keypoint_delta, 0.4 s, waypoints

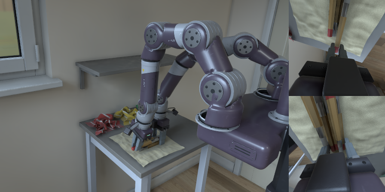R 94 611 1037, 0 100 0, -62 0 78, 50. L -8 578 920, -17 96 22, 60 28 -75, 16. Base. Camera 1407, 2 35 94, 100 -5 0

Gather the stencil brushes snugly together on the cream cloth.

R499501499499499504504500497 L498502504488495514496497502 B500500500
